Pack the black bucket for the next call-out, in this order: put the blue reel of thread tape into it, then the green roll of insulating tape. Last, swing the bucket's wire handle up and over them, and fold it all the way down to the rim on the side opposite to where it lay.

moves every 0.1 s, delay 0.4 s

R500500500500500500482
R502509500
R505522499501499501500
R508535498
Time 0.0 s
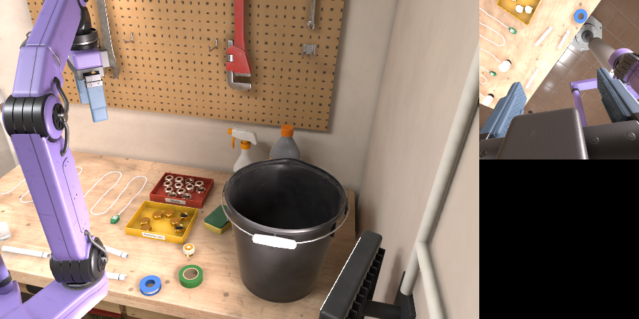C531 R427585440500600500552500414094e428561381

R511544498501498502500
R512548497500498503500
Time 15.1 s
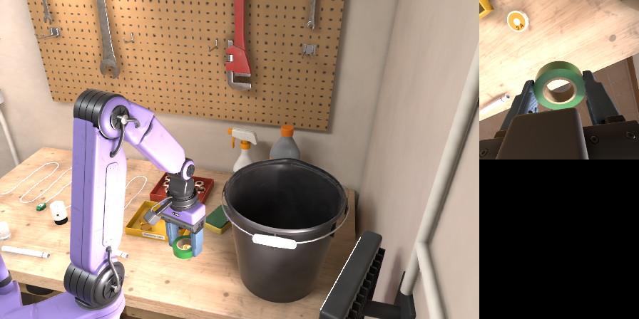C531 R469666428499600496586499448060e446562384

R519451501500502500500
R528457502499502500500
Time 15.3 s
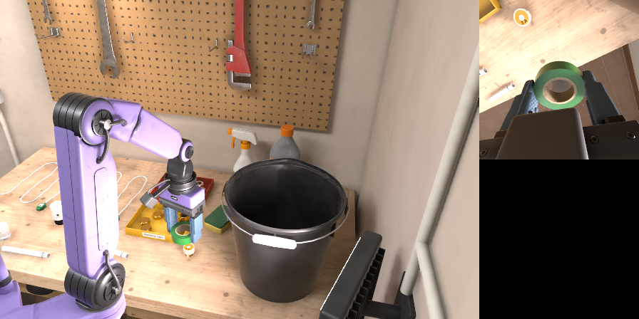C531 R470654428499600496585499447060e443561378

R537464504499503500500
R545476507500503500500
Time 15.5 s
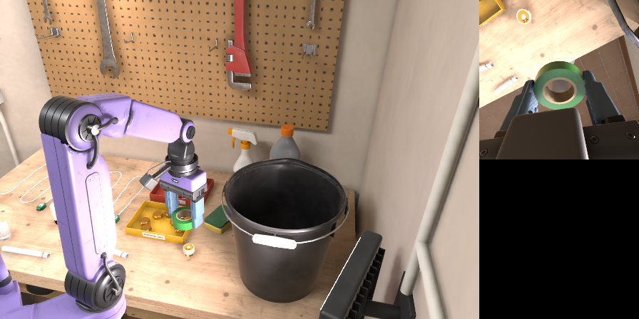C531 R473642427499600495584499445060e442561374

R550488509500502500500
R553501509500502501500
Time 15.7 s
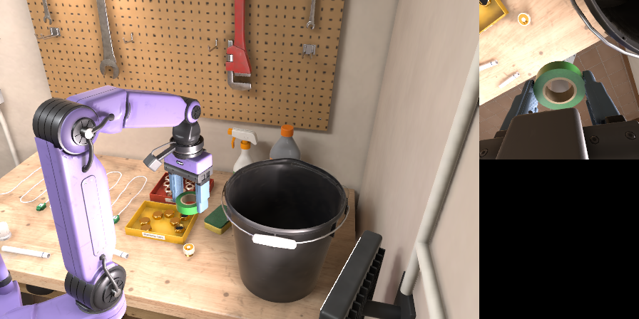C531 R477632428498600496583499444060e443561375

R550510509
R541515508501502500500
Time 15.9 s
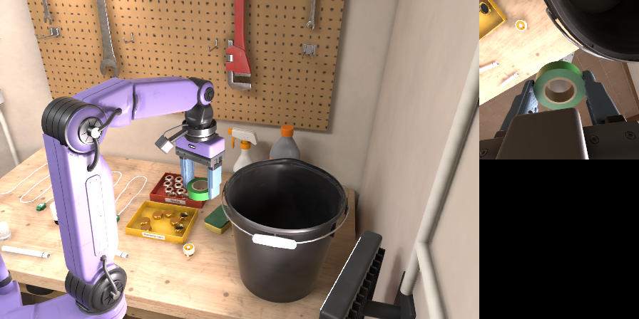C531 R486624429498600495582499442060e448562379

R530517507
R517512504
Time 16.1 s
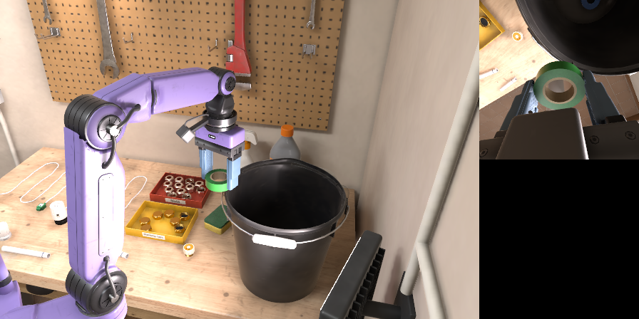C531 R497623431497600495581499441060e456564384

R505504502500500499500
hold
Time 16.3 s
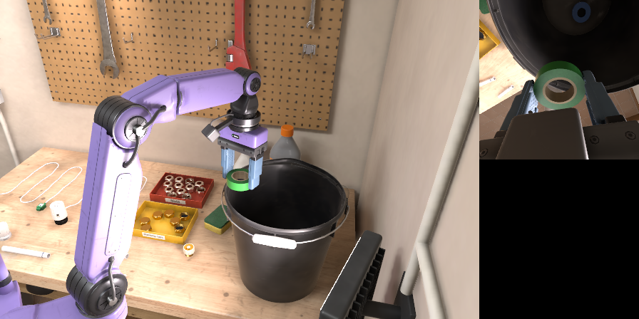C531 R508626432496600495580500440060e463567389

hold
R505513502
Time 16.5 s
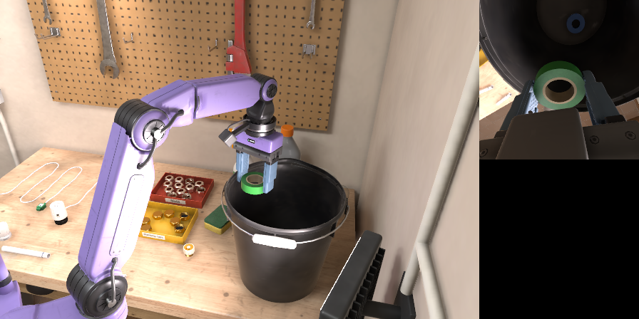C531 R513629434496600496580501439060e466569390

R512527504500501500500
R516537506
